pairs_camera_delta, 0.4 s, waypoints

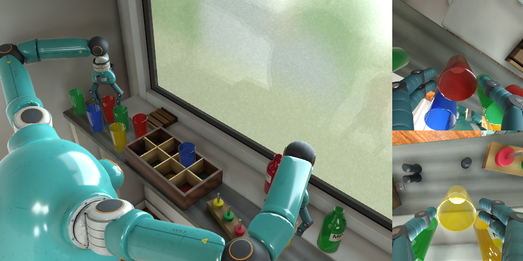R 244 245 1019, 2 79 61, -68 -44 59, 69, tips 0 -44 146, 12 43 147, -12 43 147. L -346 -115 1486, 1 79 61, 96 17 -24, 69, tips 0 44 145, 12 -43 147, -12 -43 147. Base. Camera 1868, -1 -78 -62

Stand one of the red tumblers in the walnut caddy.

R: position x=+0 y=+0 z=+0 grip=+1 thumb thumb_x=+0 thumb_y=-1 thumb_z=+0 index index_x=+0 index_y=+0 index_z=+0 middle middle_x=+0 middle_y=+0 middle_z=+0 | L: position x=+0 y=+1 z=+0 rotation rx=+0.0 ry=+0.1 rz=+0.0 grip=-8 thumb thumb_x=+0 thumb_y=-5 thumb_z=+0 index index_x=+0 index_y=+5 index_z=+0 middle middle_x=+0 middle_y=+5 middle_z=+0 | base forward=+0 left=+0 turn_left=+0.0
